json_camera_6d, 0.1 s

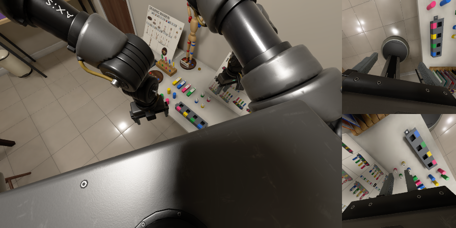R 274 -127 617, 0 43 90, -95 27 -13, 30. L -79 16 488, 0 43 90, 95 -28 13, 110. Base. Head -18 65. Camera 1561, 0 -43 -90
{"right": {"position": [0.274, -0.127, 0.617], "rotation": [0.305, 0.861, -0.408, -0.952, 0.275, -0.133], "gripper": 0.030}, "left": {"position": [-0.079, 0.016, 0.488], "rotation": [-0.306, -0.860, 0.408, 0.952, -0.276, 0.131], "gripper": 0.110}, "base": [0.000, 0.000, 0.000], "head": [-0.310, 1.129]}

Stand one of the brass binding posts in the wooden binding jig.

{"right": {"position": [0.274, -0.126, 0.616], "rotation": [0.305, 0.862, -0.406, -0.952, 0.275, -0.132], "gripper": 0.030}, "left": {"position": [-0.079, 0.017, 0.487], "rotation": [-0.306, -0.861, 0.406, 0.952, -0.277, 0.130], "gripper": 0.110}, "base": [-0.061, 0.003, -0.115], "head": [-0.310, 1.129]}
